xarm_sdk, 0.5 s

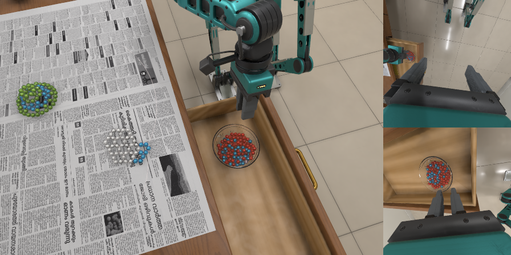R 523 -349 746, 28 -2 -96, -96 1 -28, 21. L 402 -80 1053, 0 0 -100, 0 100 0, 94. Camera 753 -544 1253, -40 11 -91, 28 96 0
right.set_servo_cartesian([523.4, -349.4, 746.0, -163.7, -1.0, -90.7])
right.set_gripper_position(186)
left.set_servo_cartesian([401.7, -79.8, 1053.4, 180.0, 0.0, 180.0])
left.set_gripper_position(850)

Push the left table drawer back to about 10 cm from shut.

right.set_servo_cartesian([569.7, -262.7, 756.6, -163.5, -8.7, -90.7])
left.set_servo_cartesian([401.9, -79.5, 1053.3, 180.0, 0.0, 180.0])
